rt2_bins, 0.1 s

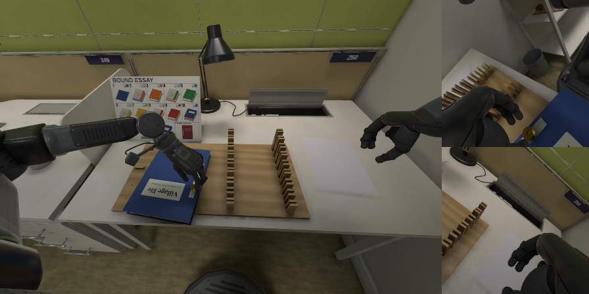R 466 -280 265, 0 0 -100, 99 17 0, 30, tips 15 25 124, 24 69 125, 7 69 126, -10 40 66, -21 39 59. L 390 189 95, 0 0 -100, 20 98 -1, 29, tips 15 -25 124, 24 -68 126, 6 -69 126, -10 -40 66, -21 -40 59. Base. Head 13 40. Camera 131 19 558, 67 17 -72, 22 -98 -2

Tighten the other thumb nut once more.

0 128 128 128 128 128 128 176 128 128 128 128 128 128 128 128 128 128 128 128 128 128 128 131 132 137 128 128 136 175 128 129 128 128 128 128 128 128 128 128 128 128 128 128 128 128 128 128 128 128
